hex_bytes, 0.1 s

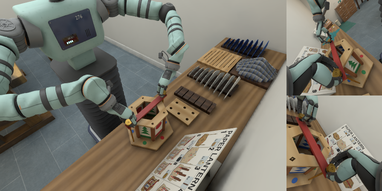R -94 489 305, 2 100 2, 90 -1 -43, 20, tips 12 23 104, 21 56 105, 5 56 105. L 62 489 463, 1 100 1, 51 -1 86, 21, tips 13 -23 104, 20 -56 105, 5 -56 104. Base. Camera 689, -5 74 67, 100 7 0

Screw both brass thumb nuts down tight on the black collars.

800800800805801A95EF88008008008008008008008008008008008008067FBAA3EBC800800800800800800800800800800800800
